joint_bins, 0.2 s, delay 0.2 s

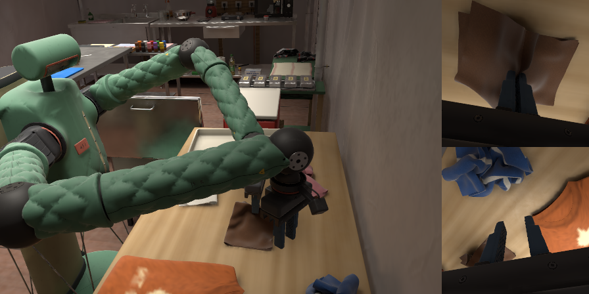R joints 116 57 -108 77 102 -97 58, 858 -568 222, 0 0 -100, -65 -76 0, 28. L joints 117 -6 -122 74 -52 68 56, 794 -268 72, 0 1 -100, -16 -99 -1, 3. Torso joints 505. Base. Camera 799 -1165 746, -10 88 -46, 99 9 -4

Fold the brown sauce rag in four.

128 128 128 128 128 128 128 66 129 128 129 128 129 129 128 0 128 128 128 128
